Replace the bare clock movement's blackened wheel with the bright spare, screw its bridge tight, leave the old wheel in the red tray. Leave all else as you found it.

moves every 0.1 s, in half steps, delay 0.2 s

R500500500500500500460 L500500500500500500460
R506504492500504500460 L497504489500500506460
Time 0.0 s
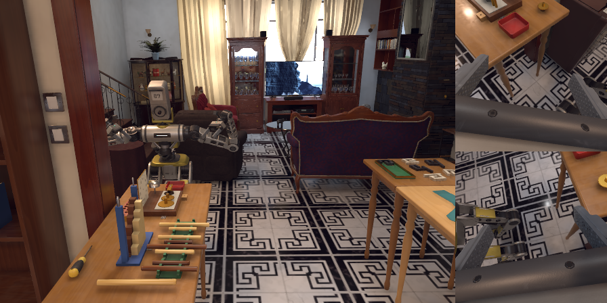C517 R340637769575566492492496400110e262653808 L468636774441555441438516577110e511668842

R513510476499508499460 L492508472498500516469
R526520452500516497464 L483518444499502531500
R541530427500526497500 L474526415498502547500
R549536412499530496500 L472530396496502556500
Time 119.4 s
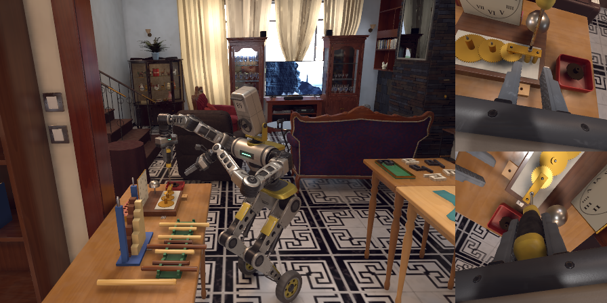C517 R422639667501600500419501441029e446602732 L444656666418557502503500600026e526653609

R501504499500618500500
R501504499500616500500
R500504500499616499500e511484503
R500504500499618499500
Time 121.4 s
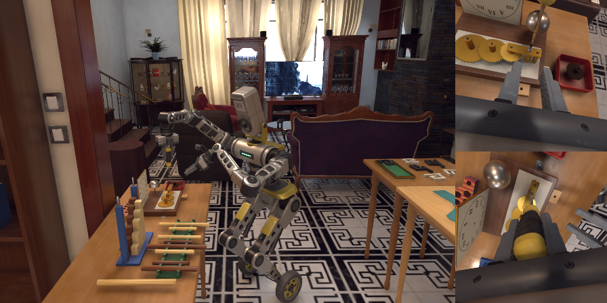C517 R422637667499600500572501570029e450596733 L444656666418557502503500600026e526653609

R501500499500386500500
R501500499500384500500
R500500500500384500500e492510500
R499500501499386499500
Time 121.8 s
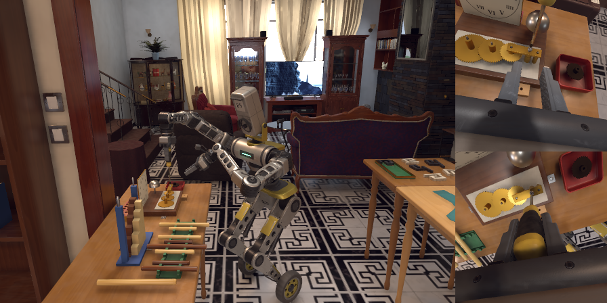C517 R422637667499600499493501600029e448599733 L444656666418557502503500600026e526653609

R500498500499386499500
R500500500500384500500
R501500499499384501500
R500500500500386500500
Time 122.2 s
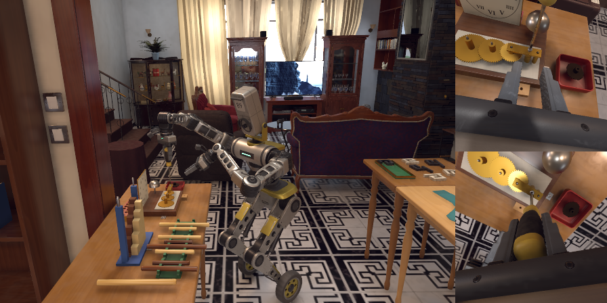C517 R422637667501600499419501558029e445602733 L444657666418557502503500600026e526653609

R500500500500386500500e497508494
R501500499500384500500
R500498500500384500500
R500500500500384500500
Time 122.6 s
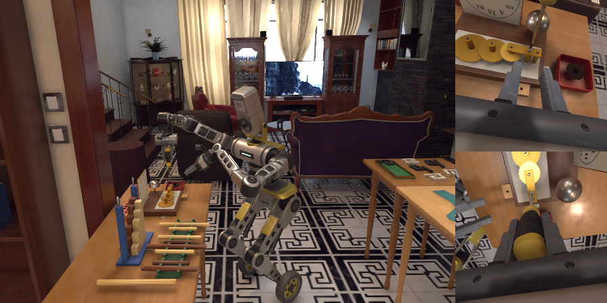C517 R422637667501600500403501475029e444605732 L444657666418557502503500600026e526653609

R500502500500384500500
R500500500500386500500
R500498500500386500500e504494499
R500500500500384500500
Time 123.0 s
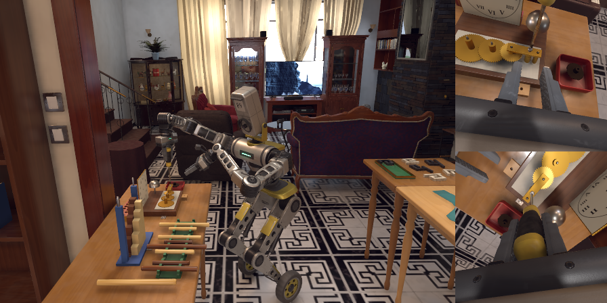C517 R422637667501600501458501409029e443607731 L444656666418557502503500600026e526653609

R500502500500392500500e499500501
R499510501500434500500
R500514500500486500500
R500510500500546500500
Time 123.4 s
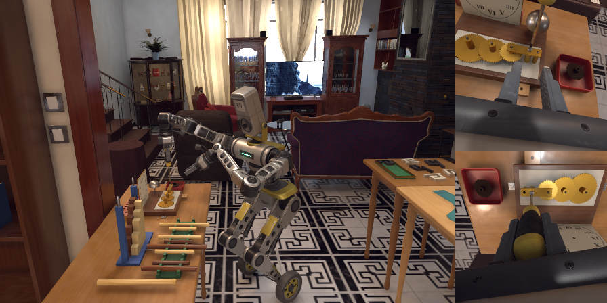C517 R422638667500600502535502407029e443607731 L444656666418557502503500600026e526653609

R500504500500592500500
R500504500501612499500
R500504500501618499500e508488503
R500504500500620500500
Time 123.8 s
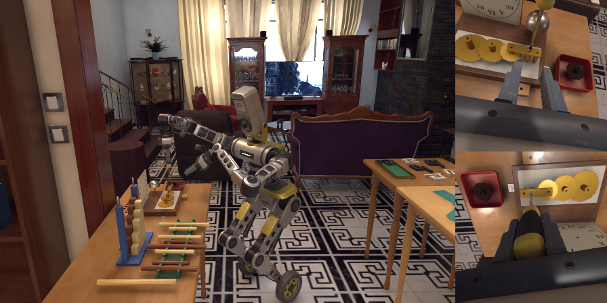C517 R422639667500600501494501400029e443606732 L444656666418557502503500600026e526653609

R501504501500618500500
R500504500501618499500
R500504500501618499500
R501504499501618499500e510486504
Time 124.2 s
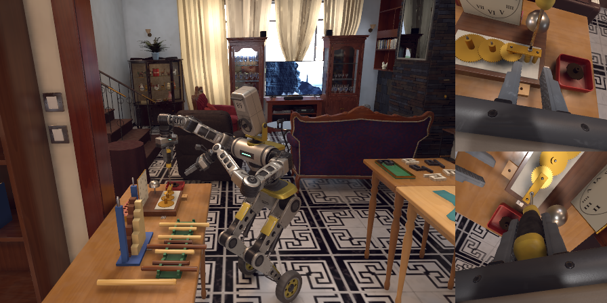C517 R422639667501600500419501441029e445604732 L444657666418557502503500600026e526653609

R500504500500618500500
R501504499500618500500
R500502500499618499500
R500502500499618499500
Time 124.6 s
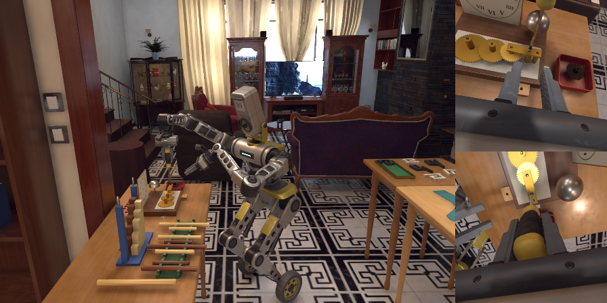C517 R422639667500600499403501526029e446601733 L444656666418557502503500600026e526653609

R500502500500616500500
R501502499500616500500
R501502499500616500500
R500502500499616499500
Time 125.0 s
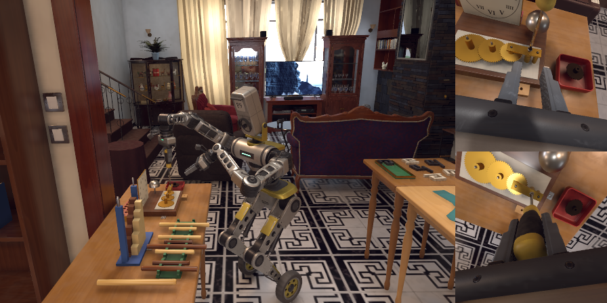C517 R422639667499600499459501591029e448598734 L444656666418557502503500600026e526653609

R499502499499616499500e516484496
R499502499500616500500
R500502500500616500500e506494494
R500504500500618500500
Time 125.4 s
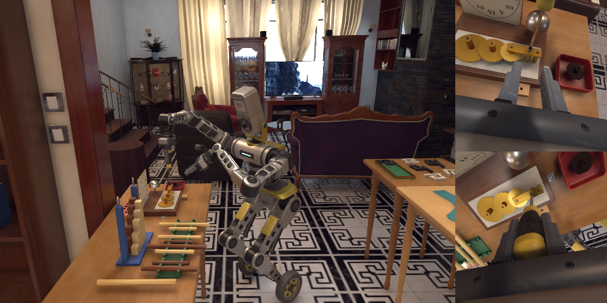C517 R422639667499600499545501589029e451595733 L444657666418557502503500600026e526653609

R499504501500610500500e497502500
R500502500500568500500
hold
hold
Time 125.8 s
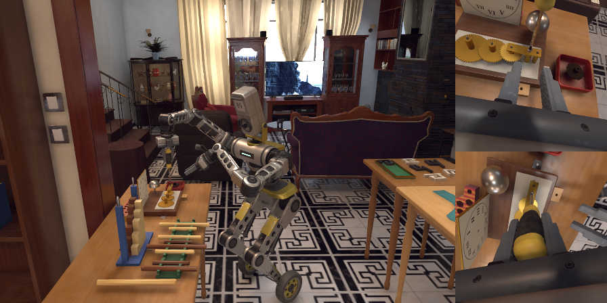C517 R422639667498600500596502529029e451595733 L444656666418557502503500600026e526653609

hold
R500496500500494500500
R500488500500480500500
R500488500500442500500
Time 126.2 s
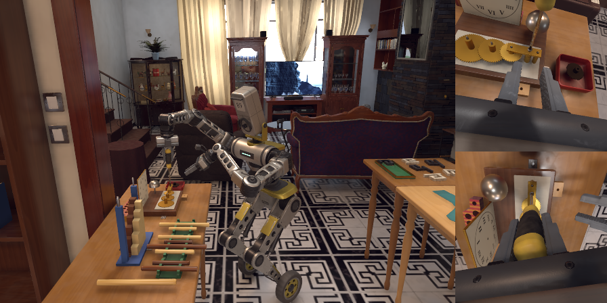C517 R422639667498600500597501525029e451595733 L444656666418557502503500600026e526653609

R499492499500406500500
R497498500500388500500
R500498500500386500500
R500500500500386500500
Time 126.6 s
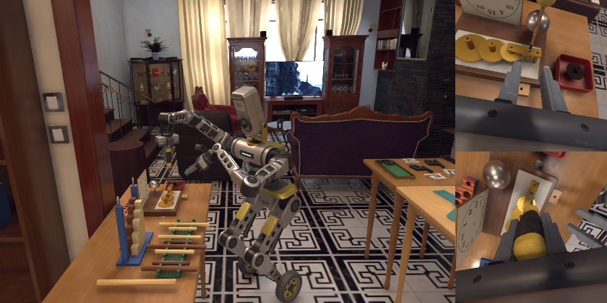C517 R422637667499600500572501570029e449597733 L444657666418557502503500600026e526653609

R500500500499384501500
R500500500500384500500
R500498500500386500500e494510497
R501500499500386500500
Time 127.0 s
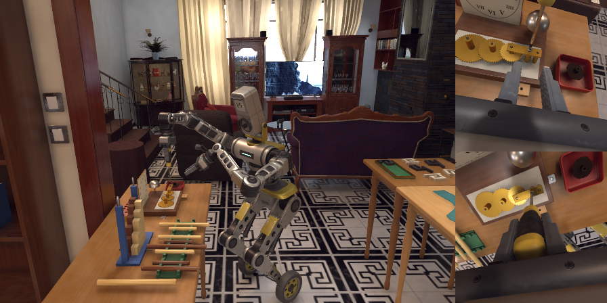C517 R422637667499600499492501600029e446601733 L444656666418557502503500600026e526653609

R501500499500384500500
R500500500500384500500
R500500500500386500500
R501500501500386500500
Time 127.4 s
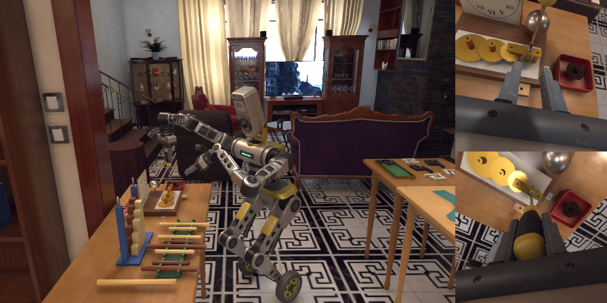C517 R422637667500600499419501558029e445603733 L444656666418557502503500600026e526653609

R500500500499384499500
R500500500500384500500e499506496
R500500500500386500500
R500498500500386500500
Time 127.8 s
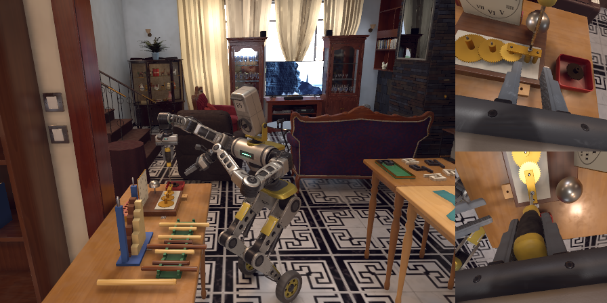C517 R422637667502600499403501475029e444606732 L444657666418557502503500600026e526654609

R500500500500384500500e499504496
R500500500500384500500e504494499
R500498500500384500500
R500500500500384500500
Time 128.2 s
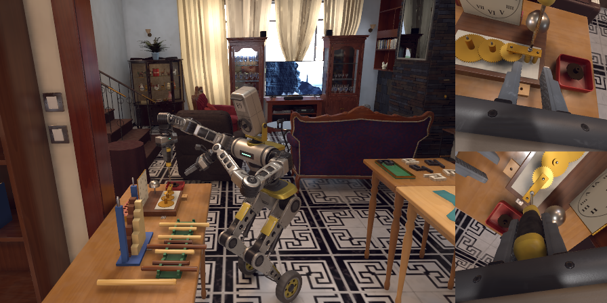C517 R422637667501600501457501410029e444606731 L444656666418557502503500600026e526653609

R500504500500394500500e501496501
R500510500500434500500
R500512500500484500500
R500510500500546500500
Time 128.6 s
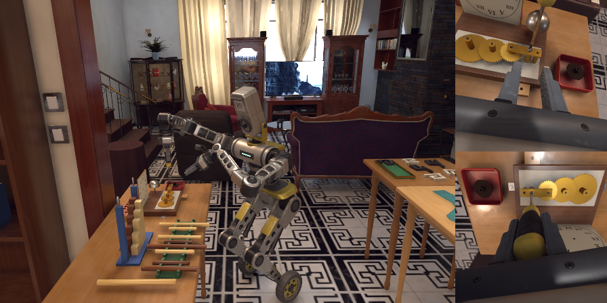C517 R422638667500600502535501406029e444606731 L444656666418557502503500600026e526653609

R500504500500594500500
R500502500500612500500e506486503
R500502500501616499500
R500504500501618499500
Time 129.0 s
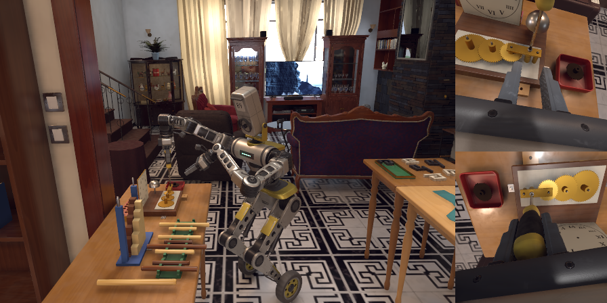C517 R422639667500600501494501400029e444605732 L444656666418557502503500600026e526653609

R501504501500618500500
R501504501500616500500e508486506
R500504500501616499500
R501504499501616499500
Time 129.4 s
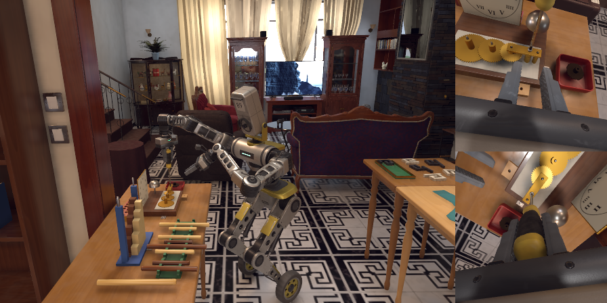C517 R422639667501600500418500442029e445602733 L444657666418557502503500600026e526654609

R501504499501616499500
R501504499500616500500e511484503
R501504499499616499500
R500504500499616499500
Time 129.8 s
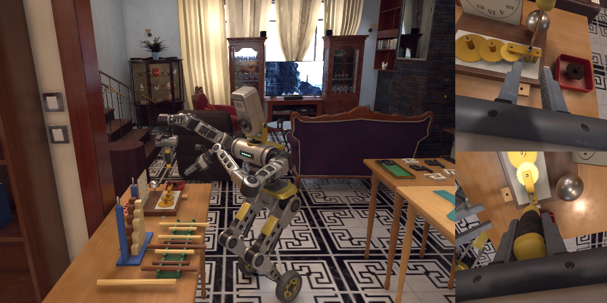C517 R422639667500600499404501526029e447600733 L444656666418557502503500600026e526653609

R500504500500616497500
R501504499501616499500
R501504499500616500500
R501504499500616500500
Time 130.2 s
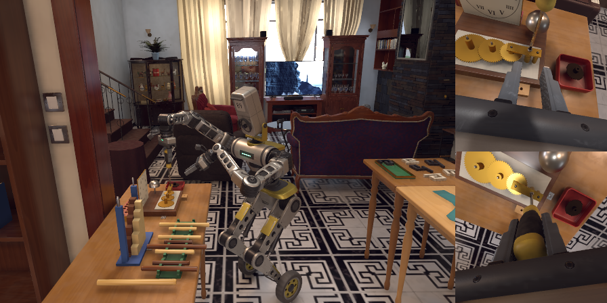C517 R422639667500600499459501591029e450597733 L444656666418557502503500600026e526654609

R500504500499618499500e501496499
R500504500500618500500
R500504500500616500500e503498497
R499504499500616500500e497504497
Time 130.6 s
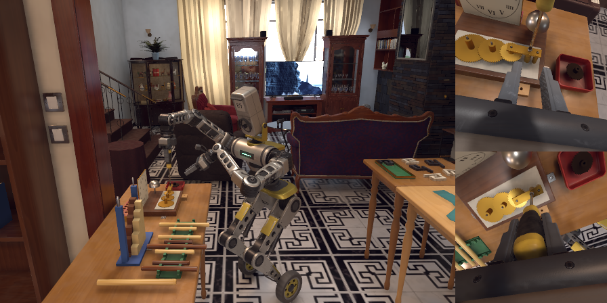C517 R422639667499600499545501589029e451595733 L444656666418557502503500600026e526653609

R499502499500608500500
R500496500500562500500
R500490500500506500500
R500488500500446500500
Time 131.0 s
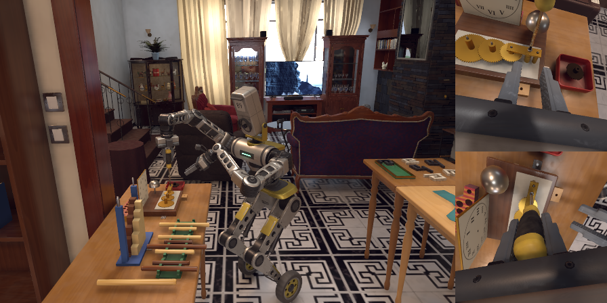C517 R422639667499600500596501529029e452594732 L444656666418557502503500600026e526653609

R500492500500404500500
R499498499500388500500
R499500499500386500500
R500500500500386500500e493508504
